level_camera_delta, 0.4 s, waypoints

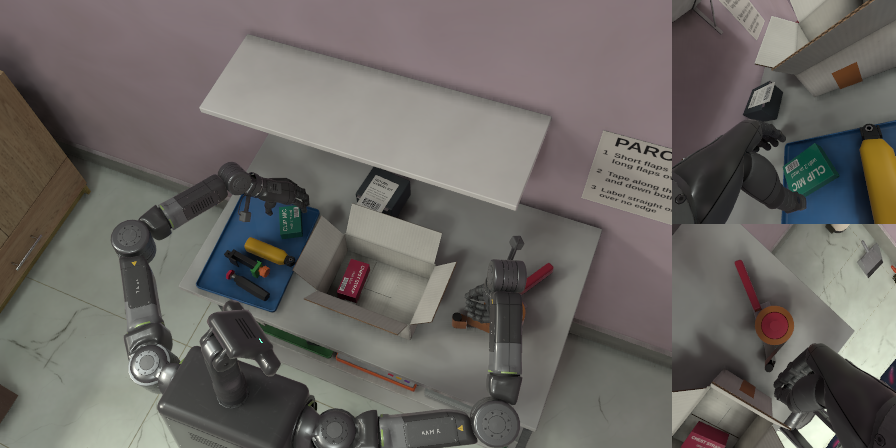R 136 1657 728, -67 67 31, 61 74 -27, 0, tips 15 41 124, 21 51 126, 4 50 125, -12 51 122, -28 53 110. L -342 1764 1069, -1 99 10, -100 0 -8, 83, tips 15 2 125, 21 -95 126, 4 -96 126, -12 -96 122, -28 -96 106. Base. Camera 1856, -10 86 50, 99 11 0

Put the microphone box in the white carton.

R500500500t501504499i500497499m500499500l500500500 L500508499500500500496t500497500i500502500m500503500r500503500l500503501 B500500500
